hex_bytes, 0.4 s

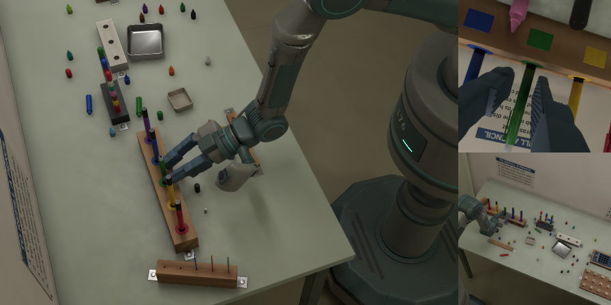R -138 1138 692, -84 44 -31, 34 0 -94, 25. Base. Camera 1217, -1 83 55, 100 1 0

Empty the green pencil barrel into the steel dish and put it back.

7EA7DA885800800800B8D800800800
